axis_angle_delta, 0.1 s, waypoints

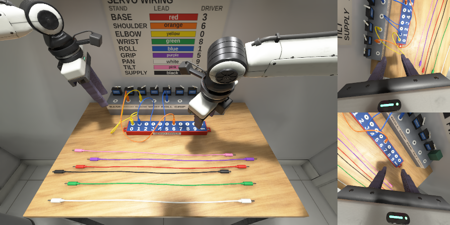R 470 -121 948, 32 -8 -94, 63 -72 28, 53. L 547 239 978, 15 -13 -98, -95 -30 -10, 53. Base. Head 0 46. Camera 150 0 1305, 70 0 -72, 0 -100 0

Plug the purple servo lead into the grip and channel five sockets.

right position: -1.5 -3.8 -0.3; rotation: -0.67 0.53 0.52 13.4; gripper: 5.2
left position: -3.3 0.7 -0.9; rotation: 0.94 0.25 -0.24 10.7; gripper: 5.0
base: 0.0 0.0 0.0
head: 0.1 -0.2
